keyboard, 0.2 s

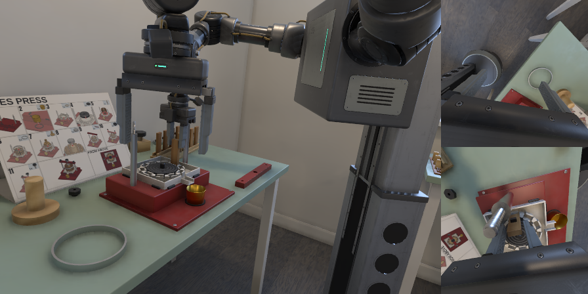R -122 261 938, 0 100 0, 85 1 -52, 37. L -74 117 430, 0 100 0, -99 0 15, 110. Base. Camera 1174, 2 27 96, 100 -9 0

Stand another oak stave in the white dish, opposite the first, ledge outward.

R> r7
